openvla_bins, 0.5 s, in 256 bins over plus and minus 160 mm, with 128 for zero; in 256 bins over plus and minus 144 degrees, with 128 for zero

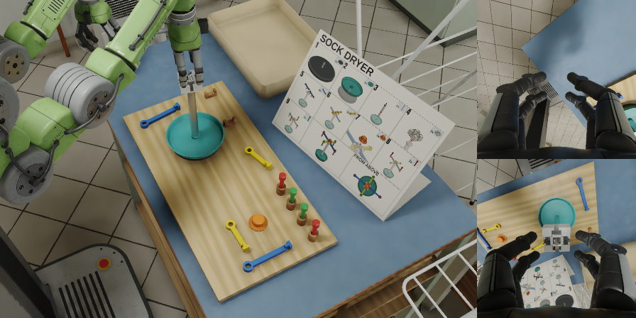R -118 -209 1191, 1 61 79, -22 -77 59, 59, tips 18 -38 146, 18 38 146, -18 38 146, -18 -38 146. L -391 -330 1446, 0 61 80, 99 10 -7, 31, tips 19 24 147, 18 -24 147, -18 -24 147, -18 24 147. Base. Camera 1108, 0 -60 -80

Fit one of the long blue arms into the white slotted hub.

159 185 94 128 126 127 69 128 137 128 128 119 128 128 119 128 128 137 128 128 128 128 128 128 128 63 128 128 128 128 128 128 128 128 128 128 128 128 128 128 128
